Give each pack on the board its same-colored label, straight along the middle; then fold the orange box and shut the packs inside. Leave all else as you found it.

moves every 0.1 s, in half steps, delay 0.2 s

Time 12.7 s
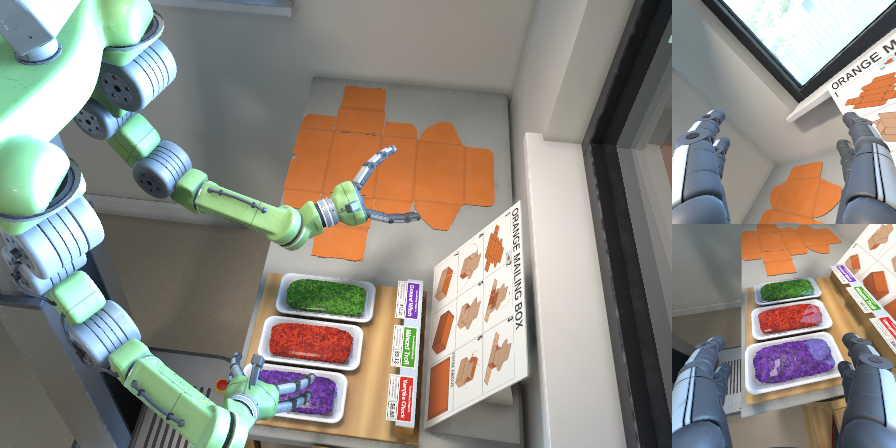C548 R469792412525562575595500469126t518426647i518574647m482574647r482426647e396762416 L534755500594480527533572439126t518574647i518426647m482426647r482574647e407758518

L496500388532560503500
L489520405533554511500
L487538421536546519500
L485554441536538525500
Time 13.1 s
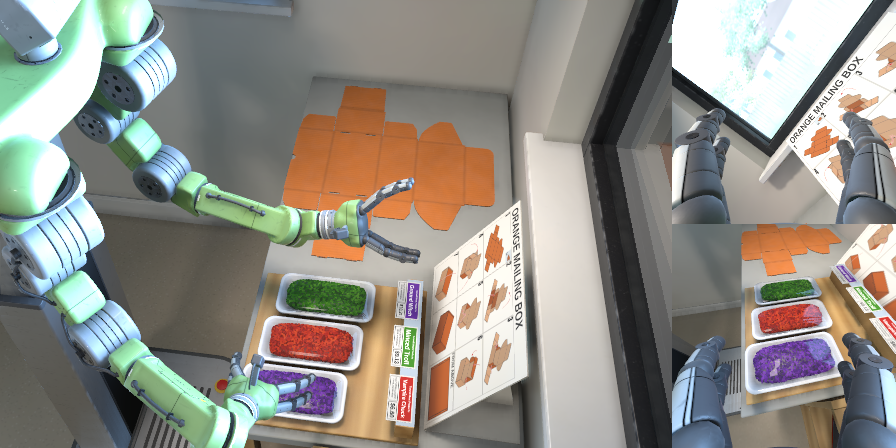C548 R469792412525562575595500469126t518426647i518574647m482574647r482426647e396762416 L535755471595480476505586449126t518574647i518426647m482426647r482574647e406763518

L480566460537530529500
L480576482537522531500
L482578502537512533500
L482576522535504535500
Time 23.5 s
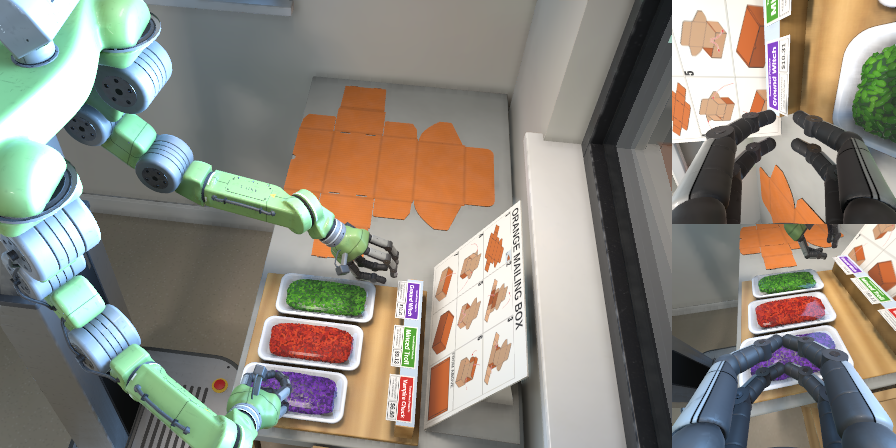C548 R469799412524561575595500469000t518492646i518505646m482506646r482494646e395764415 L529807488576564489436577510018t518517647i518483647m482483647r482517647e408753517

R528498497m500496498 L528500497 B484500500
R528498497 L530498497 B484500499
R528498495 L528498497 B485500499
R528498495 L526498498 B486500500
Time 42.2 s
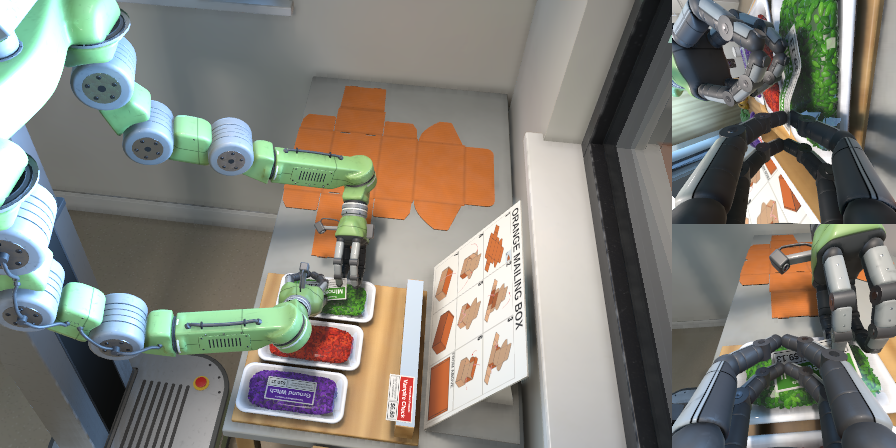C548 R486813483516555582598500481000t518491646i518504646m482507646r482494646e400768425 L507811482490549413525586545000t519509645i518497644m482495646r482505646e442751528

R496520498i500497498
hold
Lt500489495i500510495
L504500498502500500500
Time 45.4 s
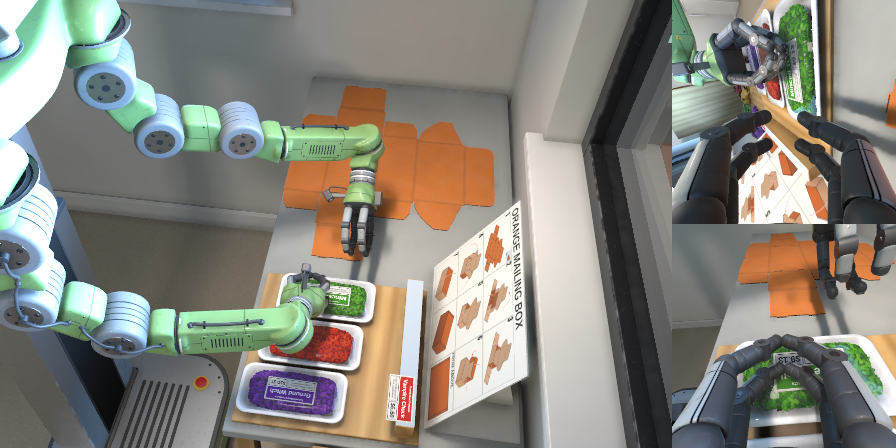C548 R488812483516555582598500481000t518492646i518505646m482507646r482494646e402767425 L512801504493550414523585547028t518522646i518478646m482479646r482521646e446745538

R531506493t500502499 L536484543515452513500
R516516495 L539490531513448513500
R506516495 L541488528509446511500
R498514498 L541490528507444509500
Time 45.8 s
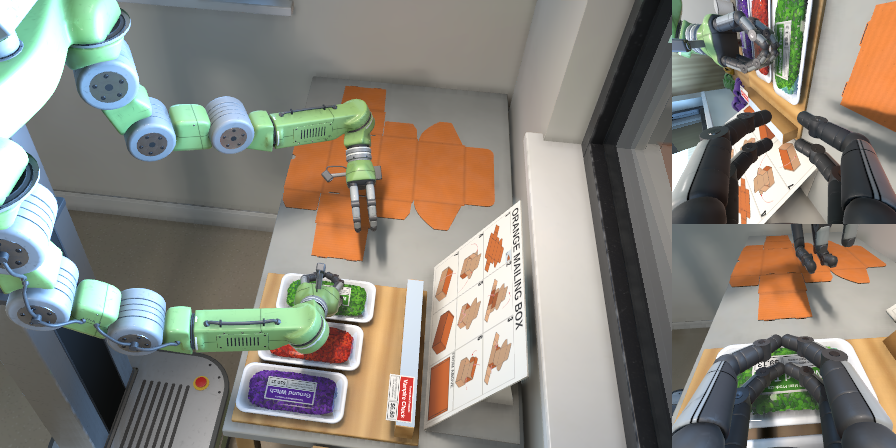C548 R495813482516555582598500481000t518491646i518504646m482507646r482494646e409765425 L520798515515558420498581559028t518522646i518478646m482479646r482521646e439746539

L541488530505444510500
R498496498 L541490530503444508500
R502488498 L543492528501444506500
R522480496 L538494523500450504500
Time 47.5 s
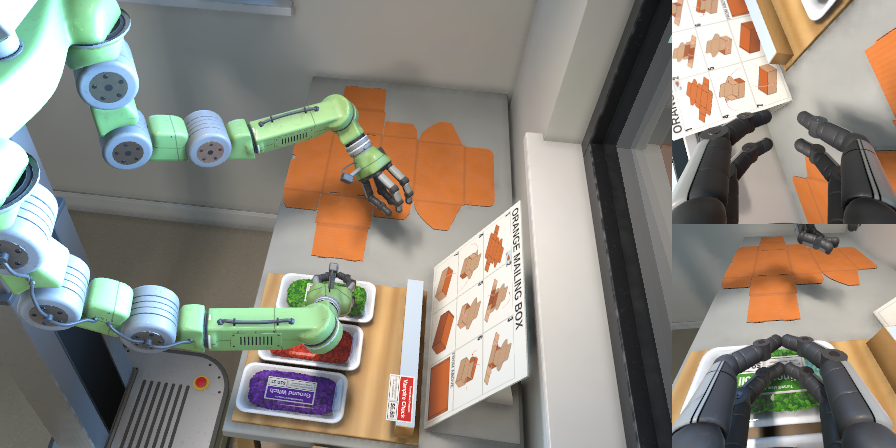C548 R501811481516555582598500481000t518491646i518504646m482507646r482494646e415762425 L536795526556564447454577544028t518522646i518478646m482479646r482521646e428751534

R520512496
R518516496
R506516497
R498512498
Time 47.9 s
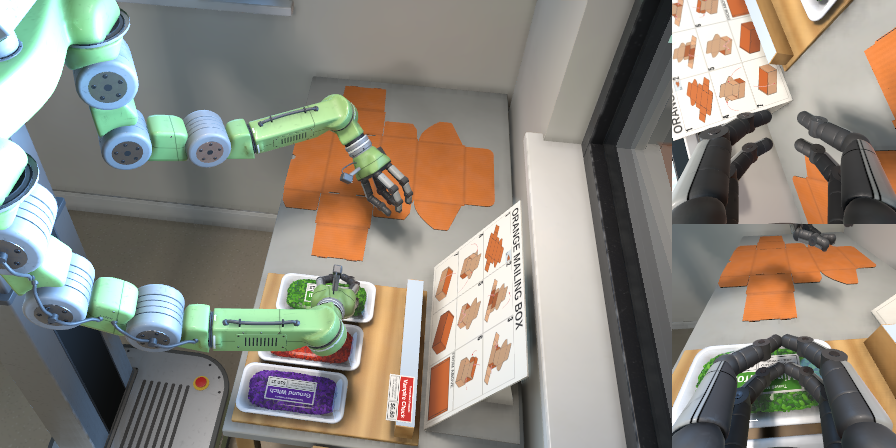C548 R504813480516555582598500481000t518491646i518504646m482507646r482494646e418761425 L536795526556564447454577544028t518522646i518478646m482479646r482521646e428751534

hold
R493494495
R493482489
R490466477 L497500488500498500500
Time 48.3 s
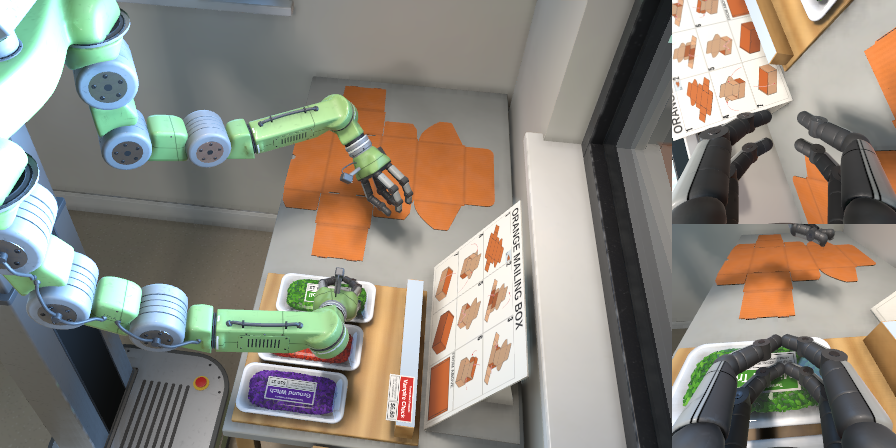C548 R504814480516555582598500481000t518491646i518504646m482507646r482494646e419761425 L536795526556564447454577544028t518522646i518478646m482479646r482521646e428751534

R484460461500502500500 L494500474500496500500
R472468434500504500500e464518479 L487502447500490500500e493502491
R461478409498506500500e476514484 L481504421500486500500e458520460
R456486396498506500500e455514472 L477506406502482498500
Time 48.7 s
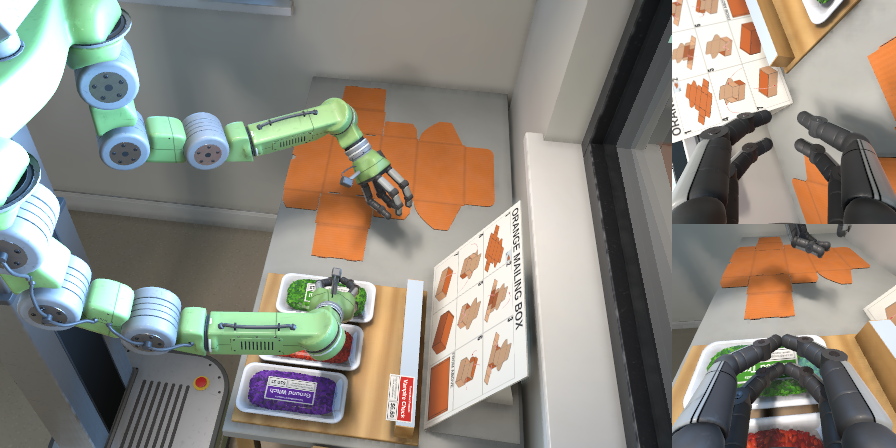C548 R501807472518555581598500479000t518491646i518504646m482507646r482494646e413763422 L536796522557564448452577543028t518522646i518478646m482479646r482521646e426751532

R458486393498506500500e459508474 L479506404502482498500
R456490396496508502500e462510475 L481508403500484500500
R458488397496506502500 L481508405498484500500
R458490397496506502500 L479510407498484500500
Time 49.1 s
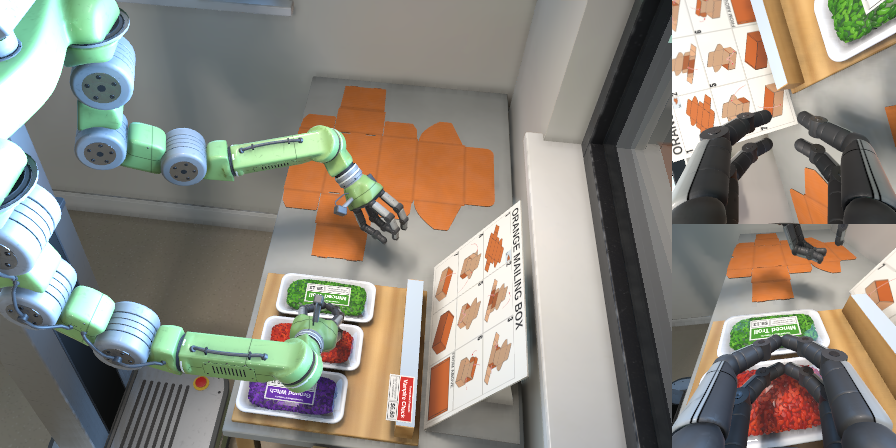C548 R492805451522557579596500474000t518491646i518504646m482507646r482494646e403765417 L532797502563565456447576537028t518522646i518478646m482479646r482521646e415756523

R458488395498506502500 L479508407500484498500
R458486395498506500500 L479508407500484498500
R458488395496506500500 L479508407500484498500
R456488396496508502500 L481506407500484500500
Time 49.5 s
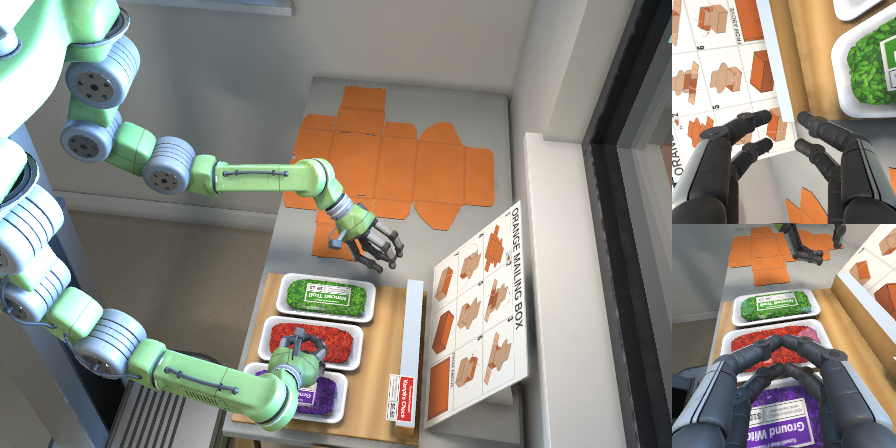C548 R484802430526558577595500469000t518491646i518504646m482507646r482494646e398765413 L528799483568564464443577530028t518522646i518478646m482479646r482521646e409757518

R458488395496508502500 L481508407500484500500
R458488395496506502500 L481508407498484500500
R461488403496506502500 L479510407498484500500
R474492438 L481508407500484500500
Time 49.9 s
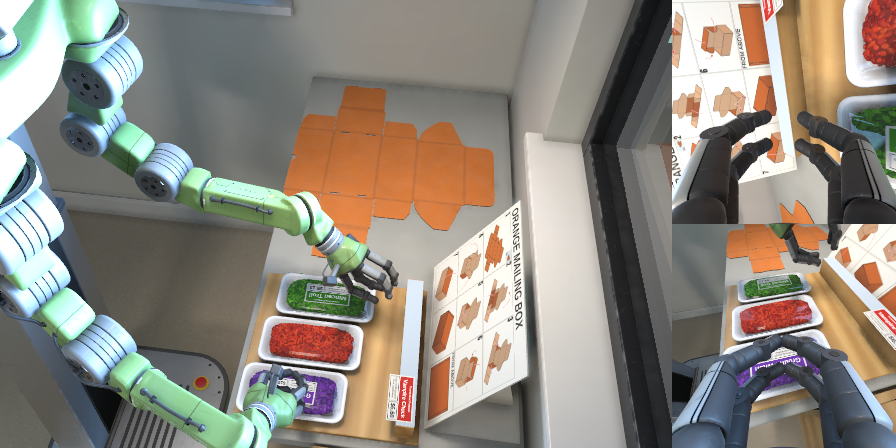C548 R476800411529560574593500464000t518491646i518504646m482507646r482494646e395763410 L525801467571564471441577525028t518522646i518478646m482479646r482521646e409756514

L479508407500484500500
R498498498 L480508409500482500500
L480508409498482500500
L482506409498484500500
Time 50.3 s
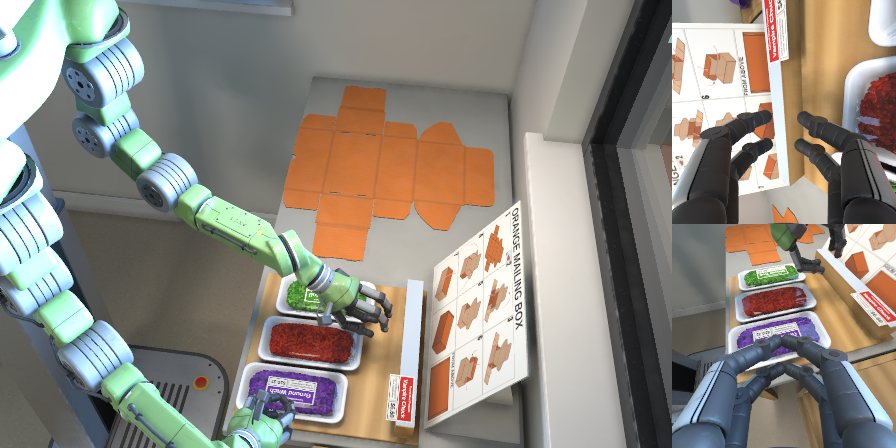C548 R472799400530561573592500462000t518491646i518504646m482507646r482494646e395761405 L521803445574564481438577517028t518522646i518478646m482479646r482521646e413756503

L482506413500486500500
L487502445500490500500
L492500481
hold
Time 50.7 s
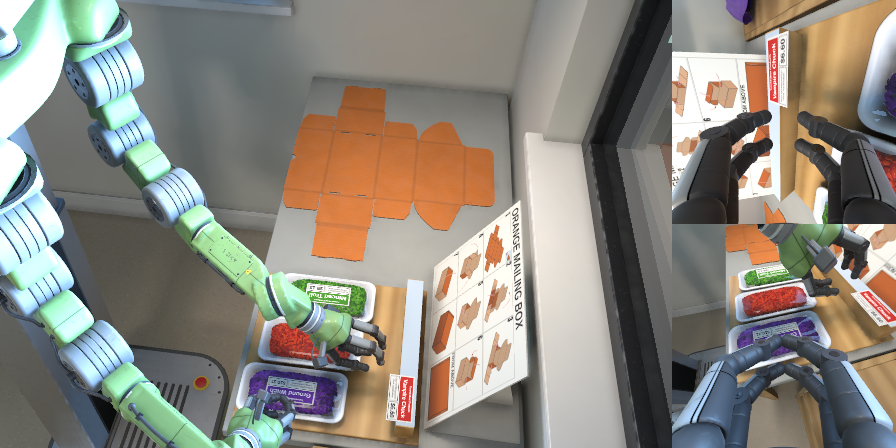C548 R472799400530561573592500462000t518491646i518504646m482507646r482494646e395760405 L517805428576564489437577510028t518522646i518478646m482479646r482521646e417754491

hold
hold
hold
R498500500 L500498502
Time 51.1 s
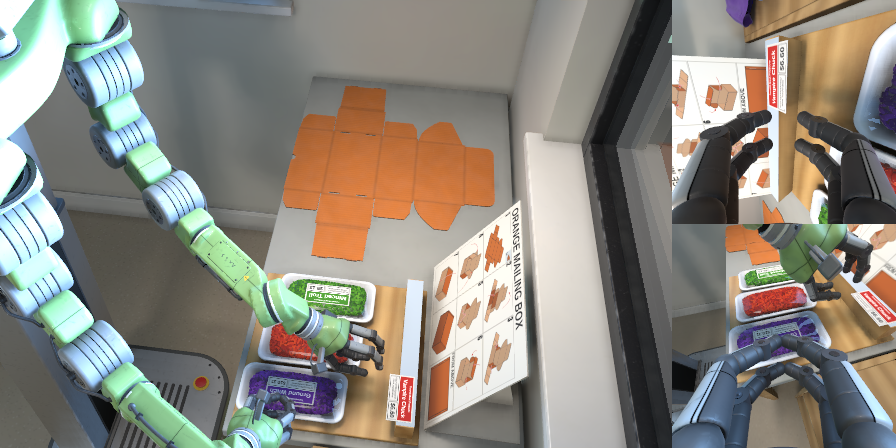C548 R472799400530562573592500462000t518491646i518504646m482507646r482494646e395760405 L517805429576564489436577510028t518522646i518478646m482479646r482521646e417754491

L500498504
L501498506
hold
hold
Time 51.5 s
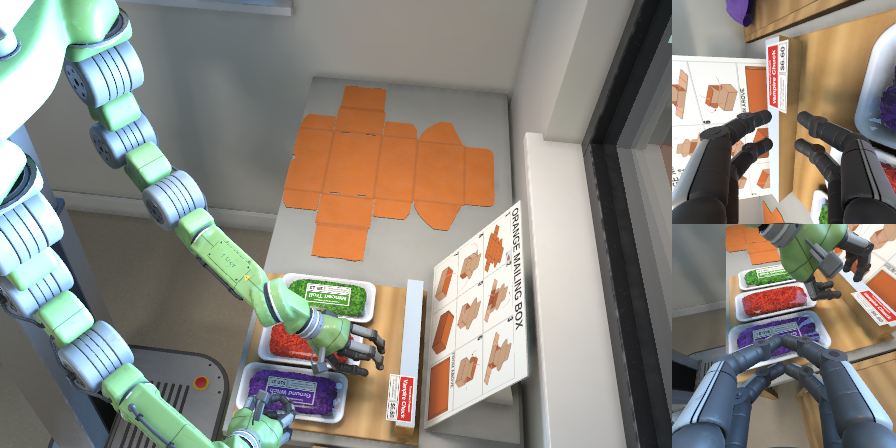C548 R472799400530561573592500462000t518491646i518504646m482507646r482494646e395760405 L517805429576564489436577510028t518522646i518478646m482479646r482521646e417754492

hold
L510510499t500496500i500504500m500504500r500496500
L524522498
L532528497500498500500i500504500
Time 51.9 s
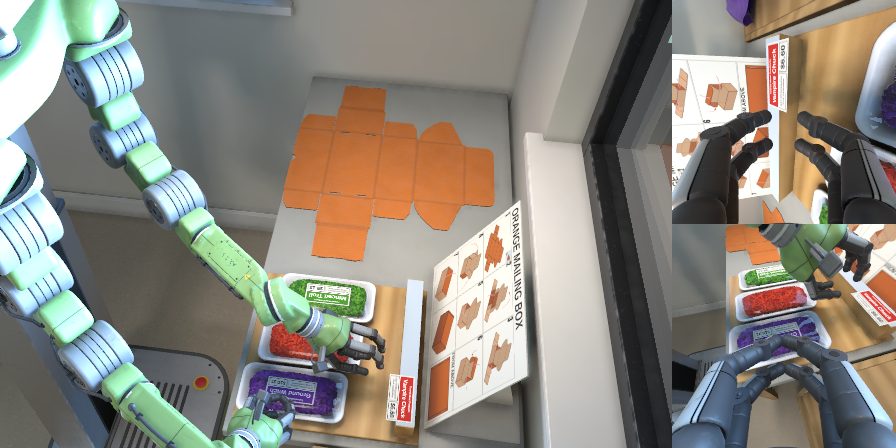C548 R472799400530561573592500462000t518491646i518504646m482507646r482494646e395760405 L518806429576564489436577510026t518521646i518479646m482480646r482520646e418754491

L530528497i500503499m500503499r500497499
L530520497t500495498i500509497m500508497r500491497
L528512497t501500500i500501500m500501500r500499500
L528504499t500497499i500505499m500505499r500495499
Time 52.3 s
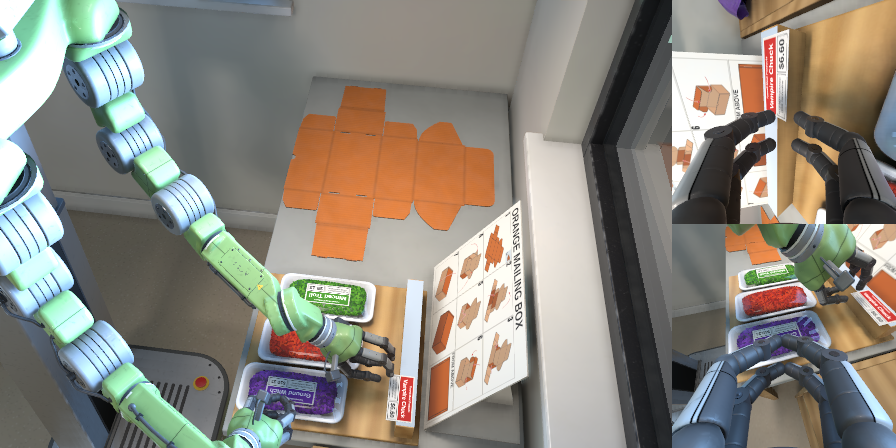C548 R472799400530561573592500462000t518491646i518504646m482507646r482494646e395760405 L525811428576564490436576509017t518517646i518485645m482485645r482515645e424753487

L526500500t500501502i500496502m500496502r500504502
L516496499t500499500i500502500m500502500r500498500
L510496501t500501501i500496501m500496501r500504501
Lm500497501r500503501
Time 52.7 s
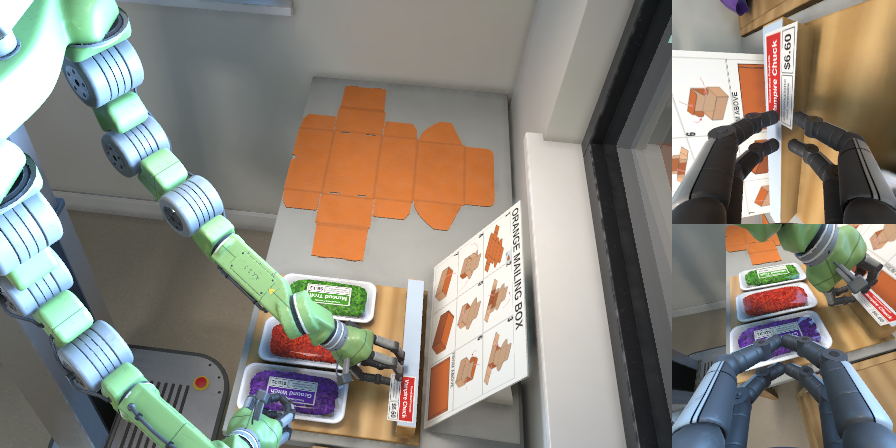C548 R472799400530561573592500462000t518491646i518504646m482507646r482494646e395760405 L529812427576565489436576510015t518517646i518486646m482486645r482514646e427751485

L504498502t500499501i500497501
L502496502t500501501i500502501m500501501r500498501
L502488502i500504500m500504500r500495500
L500480502t500501500i500505500m500505500
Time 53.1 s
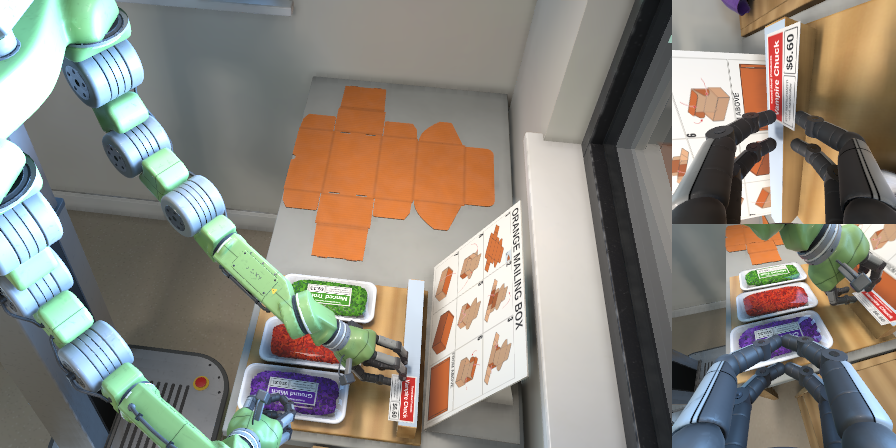C548 R472799400530561573592500462000t518491646i518504646m482507646r482494646e395760405 L530812427576565489436576510019t518518647i518483647m482484647r482516647e428751485

L498480502i500505500m500505500r500494500
L498484502i500505500m500505500r500495500
L496488504i500505500m500505500r500495500
L494490505i500505500m500505500r500495500
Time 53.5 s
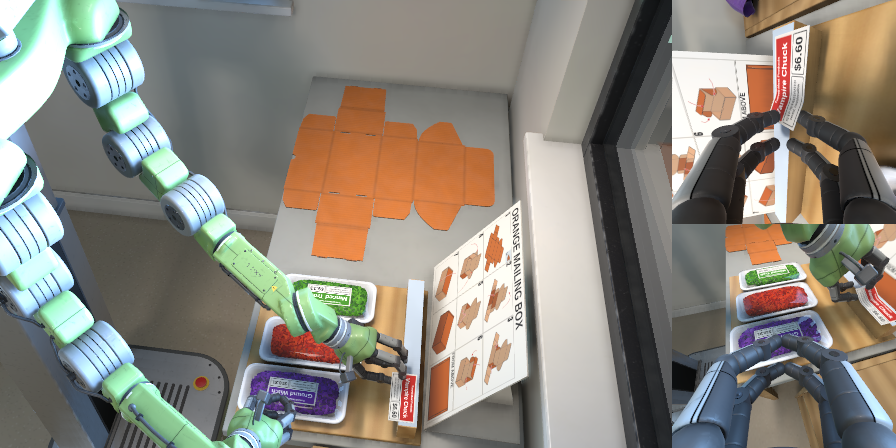C548 R472799400530561573592500462000t518491646i518504646m482507646r482494646e395760405 L530810427576564489436576509016t518521647i518489647m482489647r482510647e428750485

L494492505t500497499i500503500m500503500r500498500
Ri500497499 L494492505t500493498i500505498m500505498r500495498
L492486505t500489496i500509495m500510494r500490494
Ri500497498 L492480505t500486494i500514492m500515491r500484491
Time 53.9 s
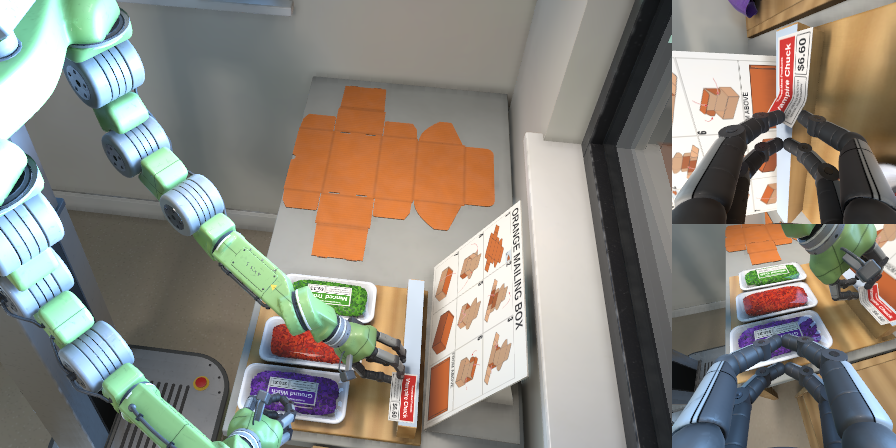C548 R472799400530561573592500462000t518491646i518504646m482507646r482494646e395760405 L530808427576564489436577509011t519521648i518494646m482493647r482506647e427750485

L490468505500504500500t500490496r500485492
L487462509500510502500t500495499i500507497m500513494r500487494
L480466518502526504500
Ri500497499 L473480529505542508500t500494498i500508496m500515493r500485493
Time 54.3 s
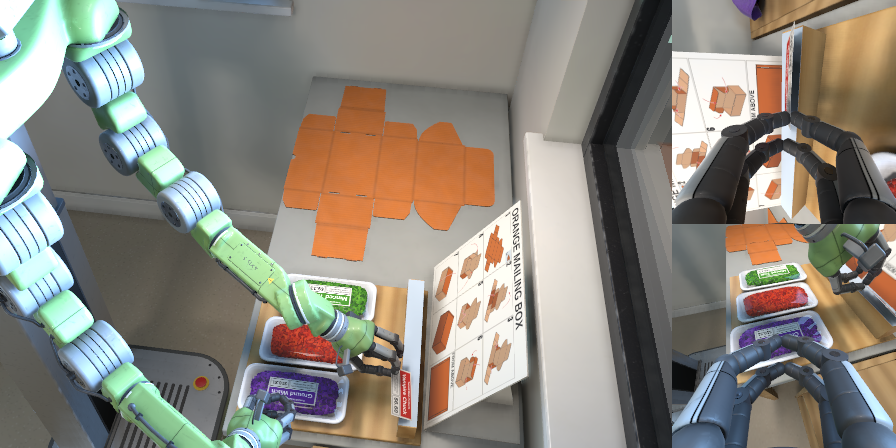C548 R472799400530561573592500462000t518492646i518505646m482507646r482494646e395760405 L528802428575565487436576511000t519512644i518500643m482494645r482505645e425750488

L467490535505552508500i500509495
R498498504 L467492537505556506500t500493497i500510495m500516493r500484492
R497500514500498498500 L467498537502558502500
R497504530502496498500 L469500533500558500500
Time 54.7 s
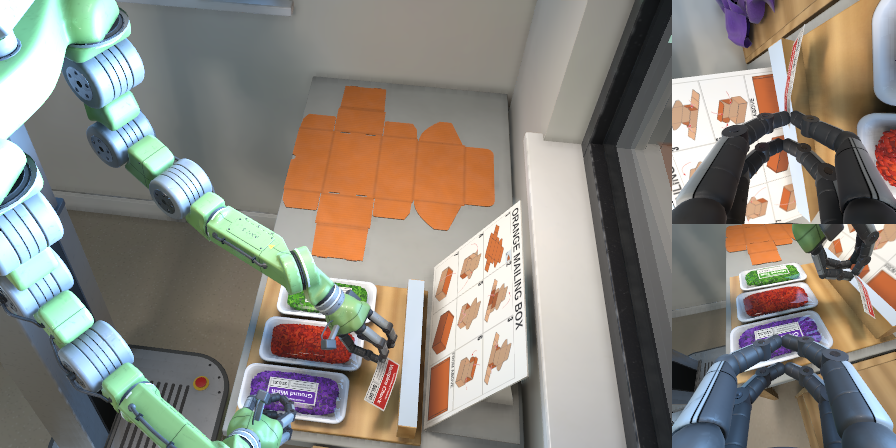C548 R472799400530561573592500462000t518492646i518505646m482507646r482494646e395760405 L522800433564569466441573535000t519512645i518500643m482494646r482505646e419751500

R495512559504490500500 L467504533500558498500
R493518581504486500500 L467504533498558496500
R493518593506484497500 L467508535495558494500
R491518595506484497500e485522530 L469510535493558493500e505506516
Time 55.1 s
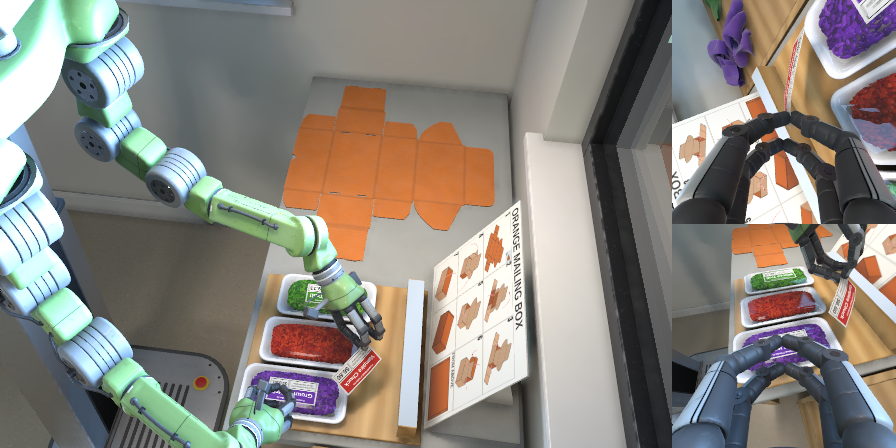C548 R472801410526560576595500468000t518492646i518505646m482507646r482494646e394762409 L515800439547568444460573555000t519512645i518500643m482494646r482505646e416753508

R491520593508484497500e492514517 L467514535491556491500e518512522
R492520589508486497500 L467514533489556491500
R495522577506490497500i500496499 L467516533487556489500
R495526559504494500500 L469518533485554485500
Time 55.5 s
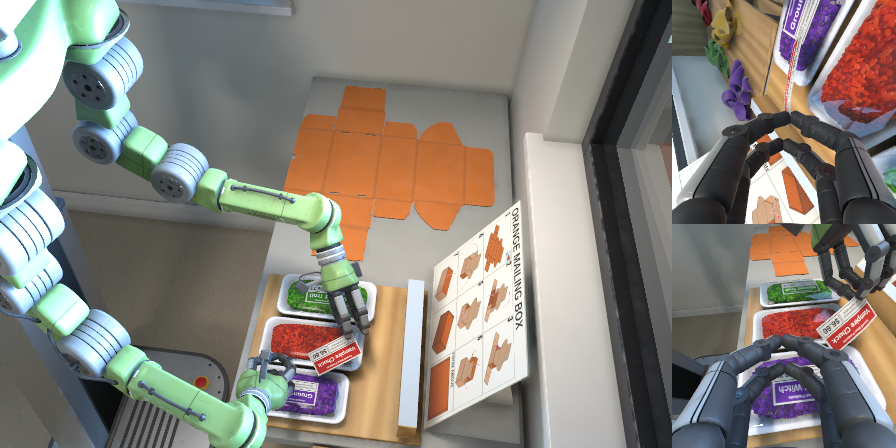C548 R470806430518556581598500478000t518492646i518505646m482507646r482494646e391765415 L508802445525562426488578561000t519512645i518500643m482494646r482505646e418756513

R497518532502496500500 L469520533483552486500
L469518531481550486500
L480512520487532491500
L491506509496514496500
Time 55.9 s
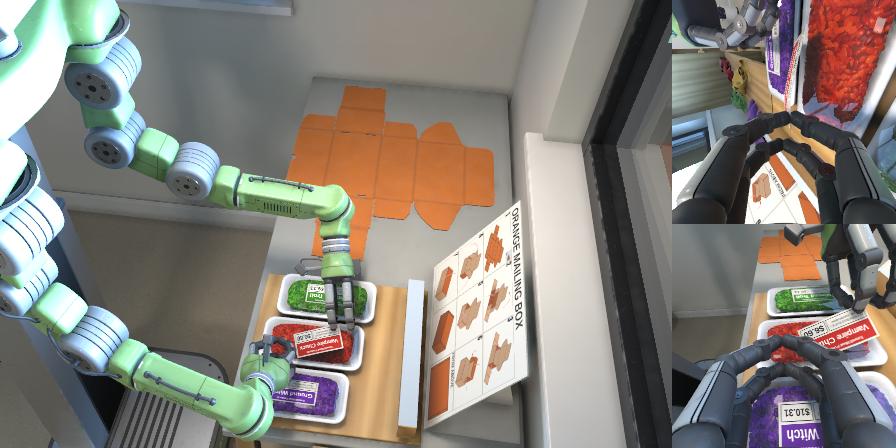C548 R470809438515555582598500482000t518491646i518504646m482507646r482494646e390766417 L501806452501551414518585550000t519512645i518500643m482494646r482505646e426757516

hold
hold
hold
hold
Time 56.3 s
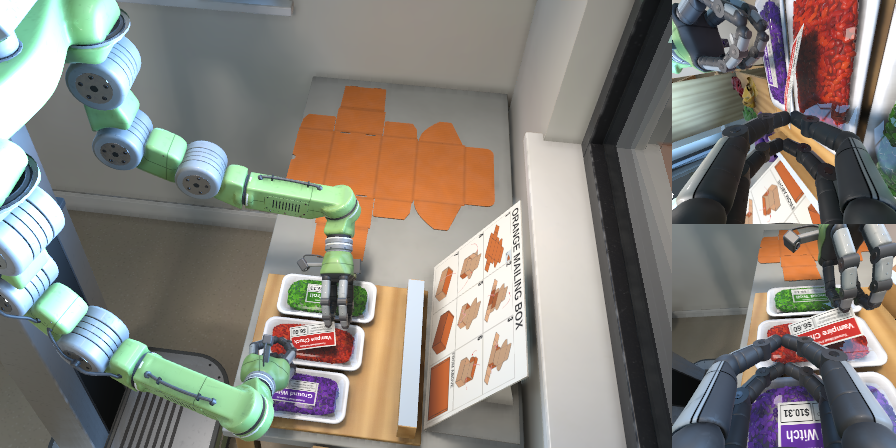C548 R470809437515555582598500482000t518491646i518504646m482507646r482494646e390766417 L500807453497549413522585548000t519512645i518500643m482494646r482505646e428757516

R510498521 L503504508500508500500
R522496540500502500500 L507508513500514500500
R527496550 L507510511500514500500
R525498548 L503514508500508500500
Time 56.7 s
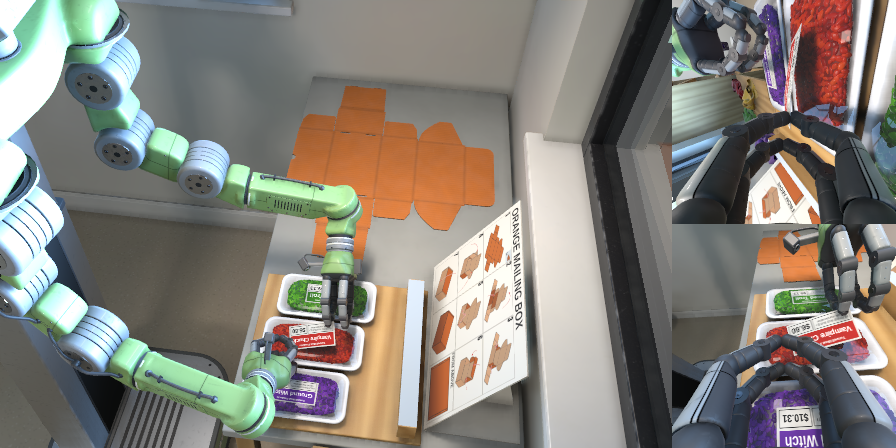C548 R472809441516555582598500481000t518491646i518504646m482507646r482494646e391767417 L501807454493549413524585546000t519512645i518500643m482494646r482505646e432756516

R520502540 L498514504
R515510535 L496514502
R511518527
R508520521
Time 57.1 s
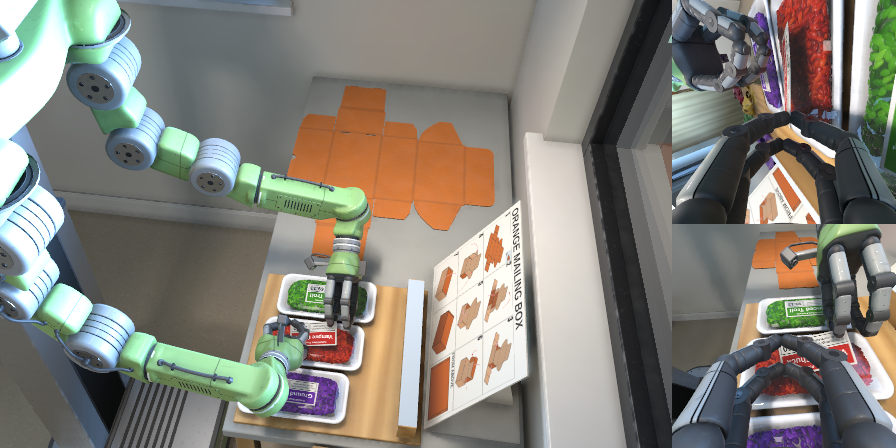C548 R477810450516555582598500481000t518491646i518504646m482507646r482494646e393767418 L501811455489549413526585545000t519512645i518500643m482494646r482505646e435755516

R505518510
R502516504
R498516500
R496518500
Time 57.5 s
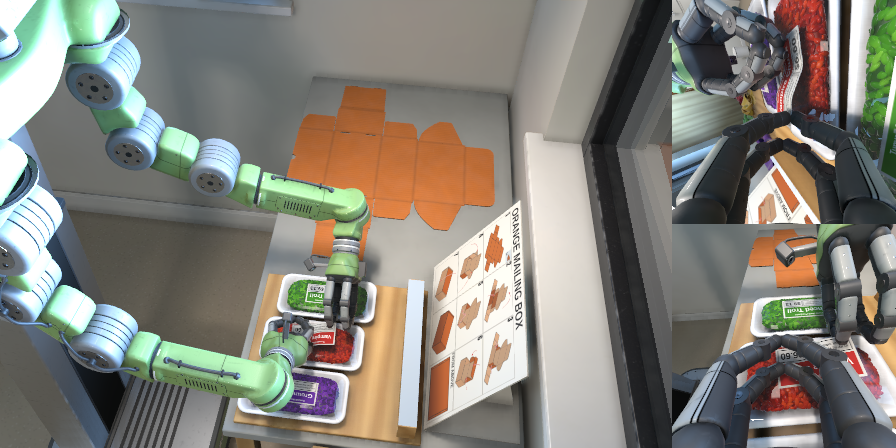C548 R479814453516554582598500481000t518491646i518504646m482507646r482494646e394768419 L501811455490549414526585545000t519513645i518500643m482494646r482505646e435755516

hold
L502500498
hold
hold
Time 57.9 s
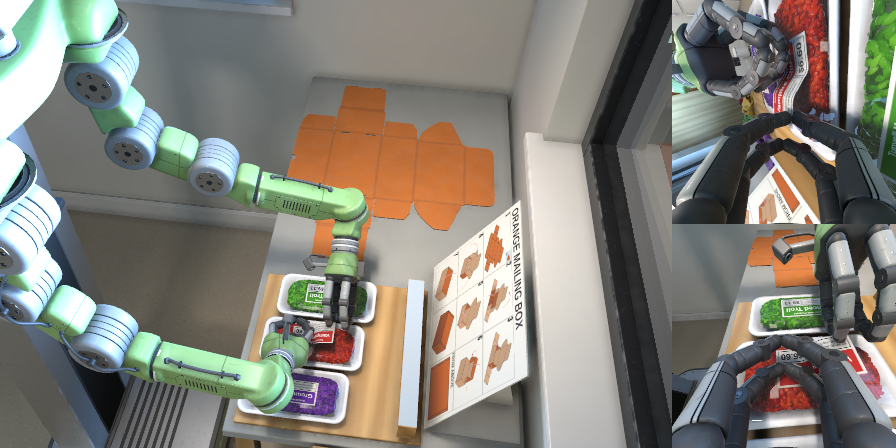C548 R479814453517554582598499481000t518491646i518504646m482507645r482493646e395768418 L501811455490549413526585545000t519513645i518500643m482494646r482505646e435755516

Ri500497498 L500496498t500493497i500506497m500512494r500488494
R494512501 L500494496t500498499i500502499m500504498r500496498
L500494496t500501500i500499500m500499500r500501500
L500494496t500501500i500498500m500499500r500501500
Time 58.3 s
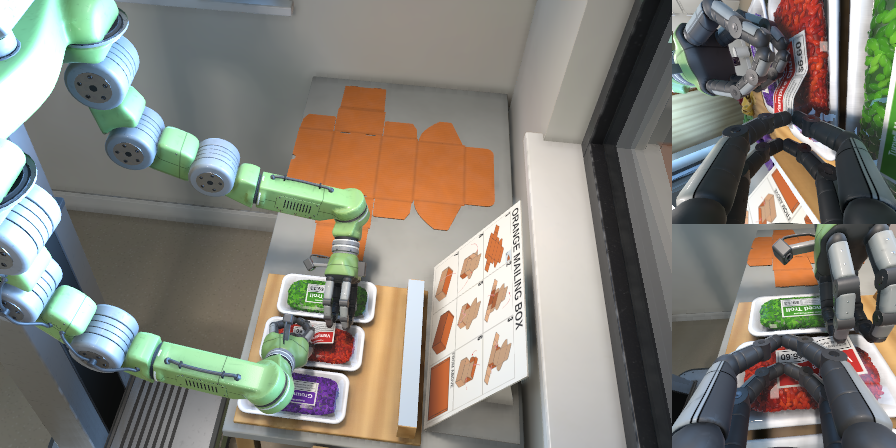C548 R479814453517554582598499481000t518491646i518504646m482506645r482493645e395768418 L501811455490549413526585545000t519514646i518500643m482494646r482505646e435755516

L498494496t500501500i500497500m500498500r500501500
L496494496t500502500i500497501m500498500r500502500
L496496496t500506500i500492501m500493500r500507500
L498496496t500511500i500484502m500488500r500513500
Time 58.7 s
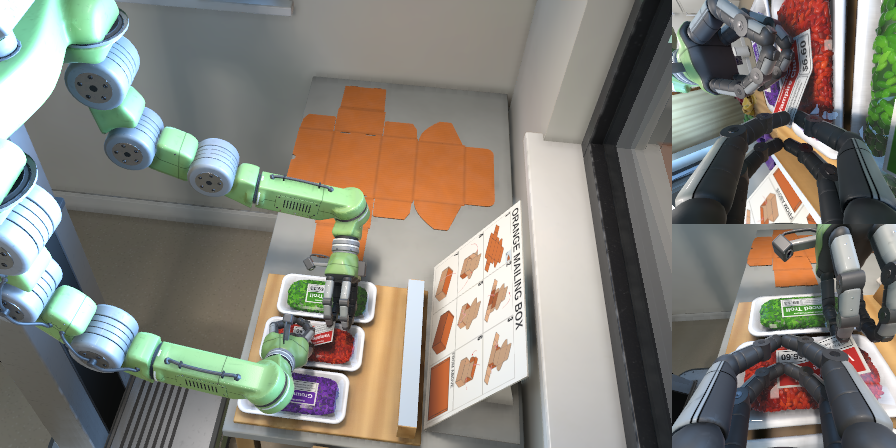C548 R479814453517554582598499481000t518491646i518505646m482506645r482493645e395768418 L501810454490549414526585545003t519516646i518498643m482491646r482507646e434755516

L502496496t500511500i500484502m500489500r500512500
L504494498t499509500i500488502
L510494499i500493501
L514494499t500503501
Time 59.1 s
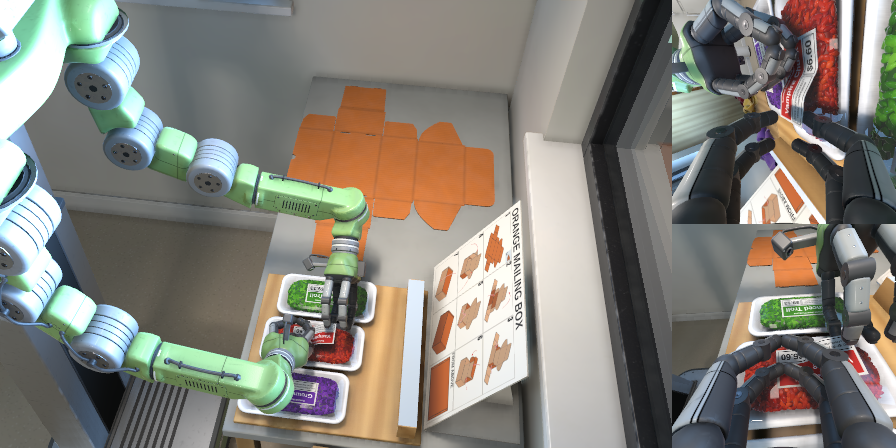C548 R479814453517554582598499481000t518491646i518505646m482506645r482493645e395768418 L501809453490549414526585545030t519528646i518482646m482480646r482520646e435755516

L518494498t500498501
L516494499t500494500m500499500
L516494501t500492500
L515492507t500493500
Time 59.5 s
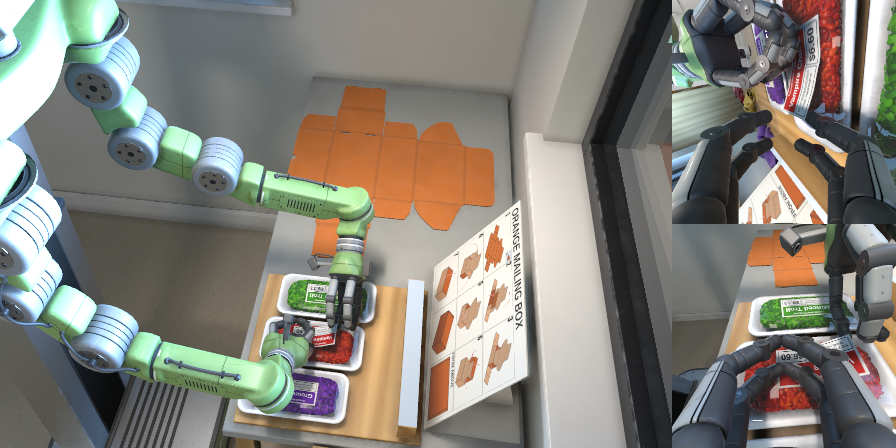C548 R479814453517554582598499481000t518491646i518505646m482506645r482494645e395768418 L504808453490549413526585545035t518529647i518479646m482479646r482521646e437754515

R494508501 L513490527
R496502500 L507484552
R504492500 L497478577
R514480499 L488472591
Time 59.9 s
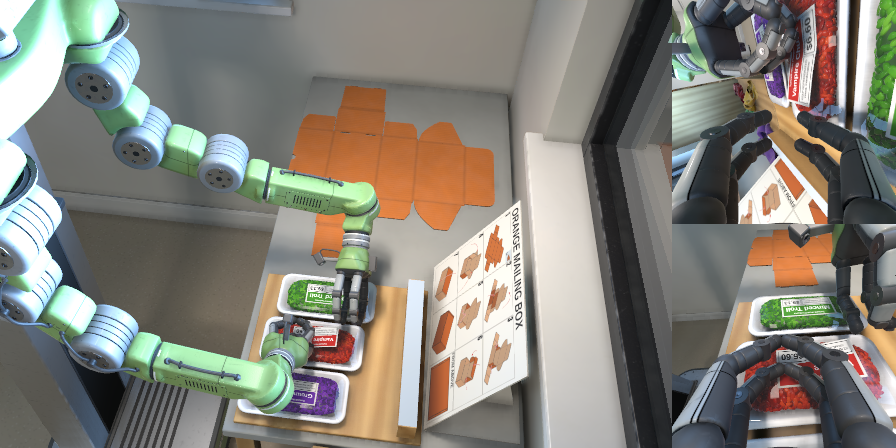C548 R479814453516554582598500481000t518491646i518505646m482507646r482494646e394768419 L507806458490549414526585546027t518521647i518479646m482478646r482521646e440752517

R532476497 L485468600
R542484494 L483468596
R534504495 L488480563
R518518496
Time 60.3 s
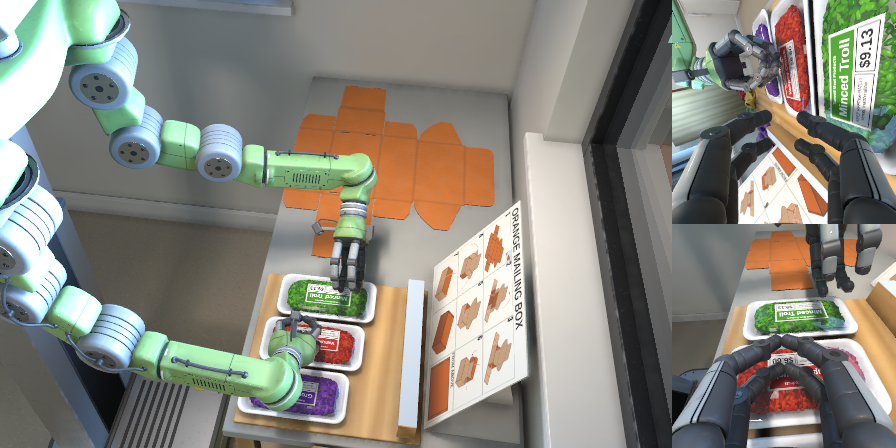C548 R483811452516555582598500481000t518491646i518505646m482507646r482494646e397767418 L506800475490549414526585546027t518521647i518479646m482478646r482521646e437751523

R504520498i500496499
R500510498
R498498498
R500488500
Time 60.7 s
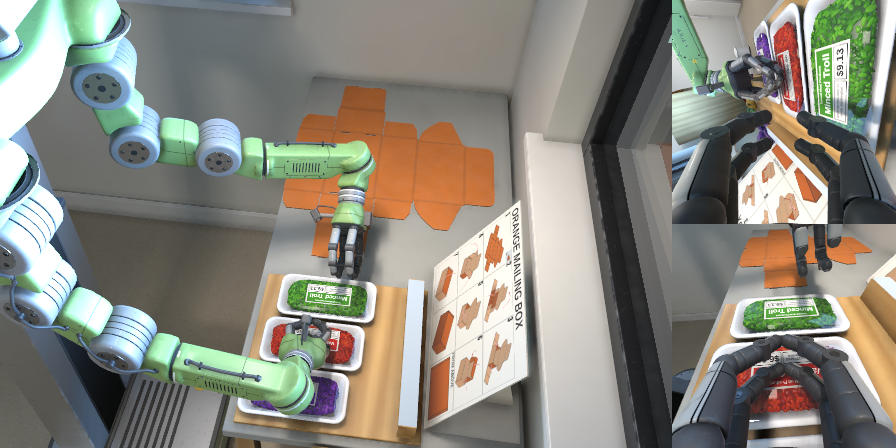C548 R487814451516554582598500481000t518491646i518504646m482507646r482494646e403766417 L505799481490549414526585546027t518521647i518479646m482478646r482521646e436750526

R518482498 L498498500
R536482495
R541494492
R534508495
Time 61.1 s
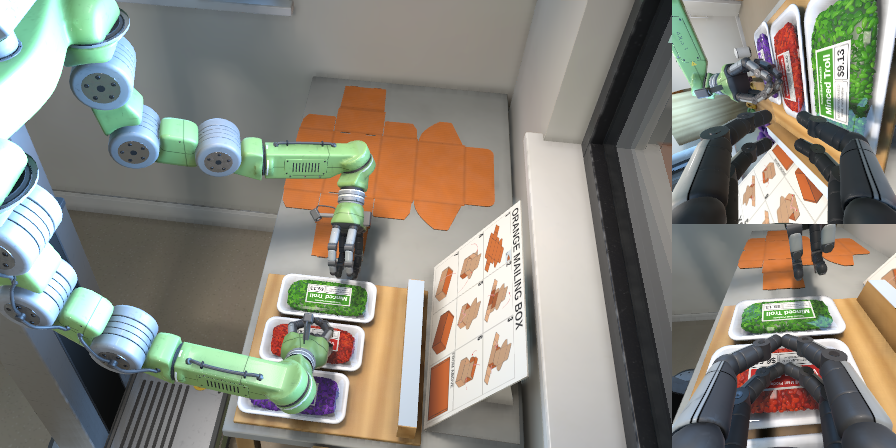C548 R491811451516554582598500481000t518491646i518504646m482507646r482494646e407765416 L505799481490549414526585545027t518521647i518479646m482478646r482521646e436750526

R518514498
R506514499
hold
R496500498
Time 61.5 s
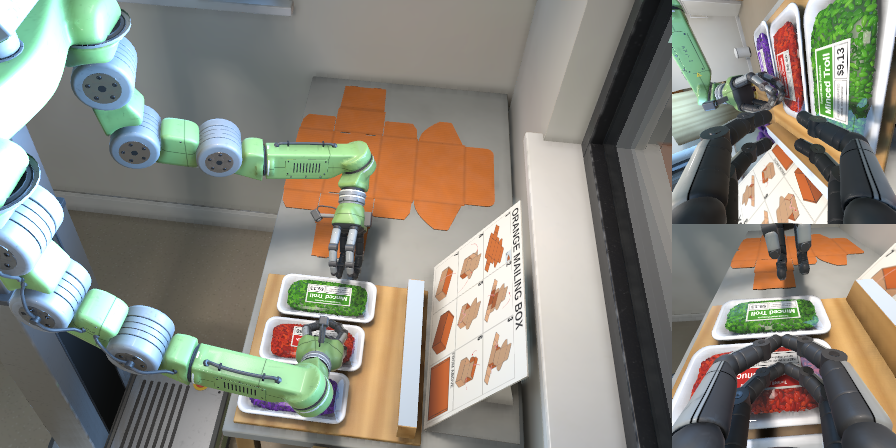C548 R496814450516554582598500481000t518491646i518504646m482507646r482494646e412763415 L505799481490549414526585545027t518521647i518479646m482478646r482521646e436750526

R493484493 L498498500
R491466487
R474452482
R452446482
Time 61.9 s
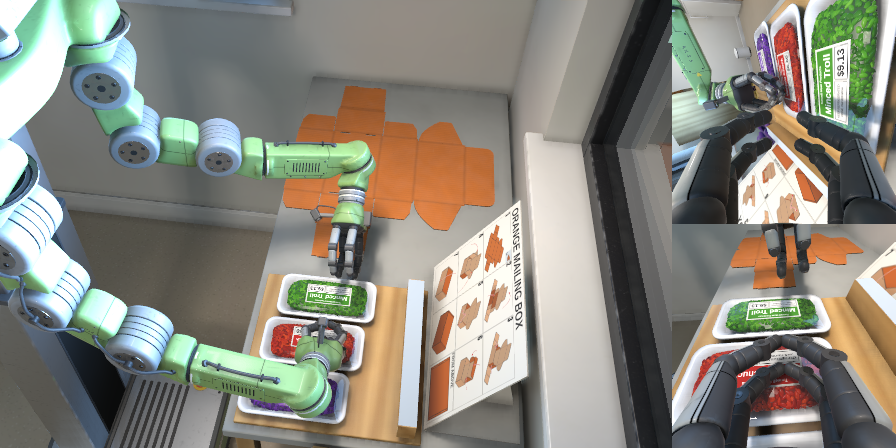C548 R495811449516555582598500481000t518491646i518504646m482507646r482494646e411763415 L505799481490549414526585545027t518521647i518479646m482478646r482521646e436750526

R432446482
R428450483i500497498
R451470488
R480488496
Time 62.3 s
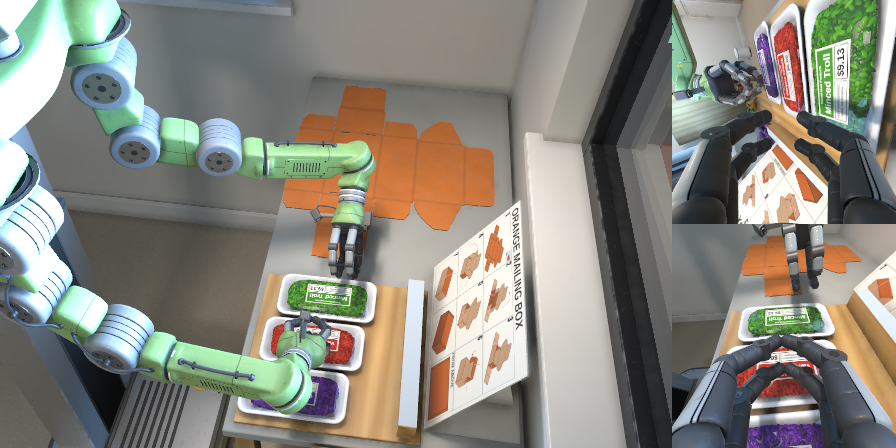C548 R484800445517555582598499480000t518491646i518504646m482507646r482494646e399763416 L505799481490549414526585545027t518521647i518479646m482478646r482521646e436750526

hold
hold
hold
hold
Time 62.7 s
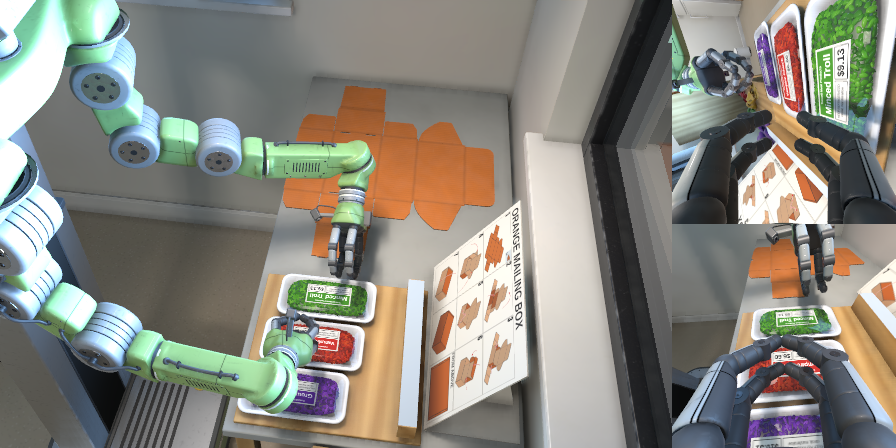C548 R481799445516555582598500481000t518491646i518505646m482507646r482494646e397763416 L505799481490549414526585545027t518521647i518479646m482478646r482521646e437750526

R494498501 L494496499
hold
hold
hold
